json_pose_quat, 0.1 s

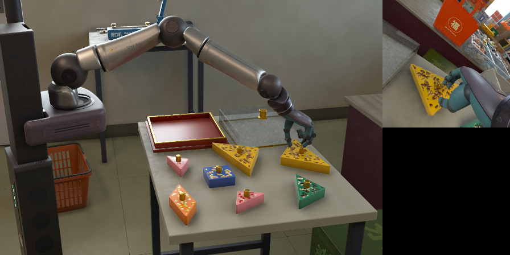R 707 -352 74, 0 1 -100, 94 -33 -1, 32, tips 15 23 124, 23 71 125, 6 70 125, -10 40 66, -22 39 60. Base. Camera -332 -1574 792, 43 82 -39, 88 -47 0
{"arm": {"position": [0.707, -0.352, 0.074], "rotation": [0.004, -0.815, -0.580, 0.000], "gripper": 0.032, "thumb": [0.015, 0.023, 0.124], "index": [0.023, 0.071, 0.125], "middle": [0.006, 0.070, 0.125], "ring": [-0.010, 0.040, 0.066], "little": [-0.022, 0.039, 0.060]}, "base": [0.000, 0.000, 0.000]}

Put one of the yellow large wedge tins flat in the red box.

{"arm": {"position": [0.722, -0.351, 0.073], "rotation": [0.001, -0.818, -0.575, -0.001], "middle": [0.006, 0.071, 0.125], "little": [-0.021, 0.039, 0.059]}}
